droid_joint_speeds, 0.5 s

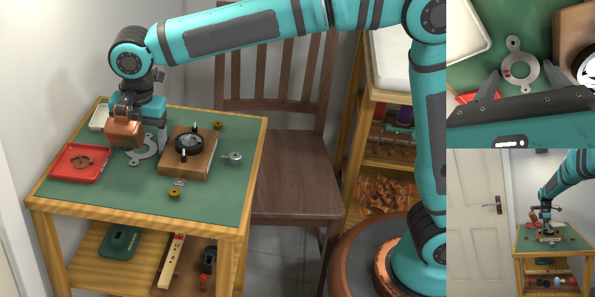R joints 0 13 95 0 72 -82, 782 -4 855, 0 0 -100, -99 15 0, 85. Camera 592 865 1523, 1 -79 -61, -100 -4 3

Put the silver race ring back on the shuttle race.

[0.00, -0.01, -0.02, 0.00, 0.02, 0.00, 0.44]
